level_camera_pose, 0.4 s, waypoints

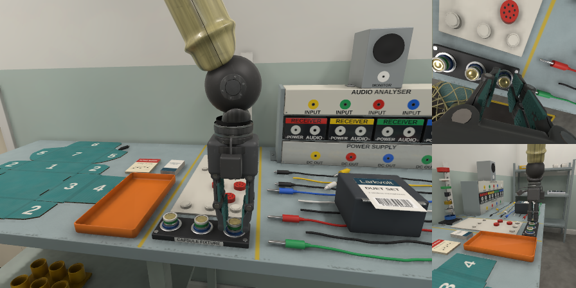R 26 268 400, 1 100 -1, 98 -1 -17, 28. Base. Camera 316, -1 31 95, 100 3 0
R507567350501600499598499483028 B500500500

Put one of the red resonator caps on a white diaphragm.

R507566350501600499598499483029
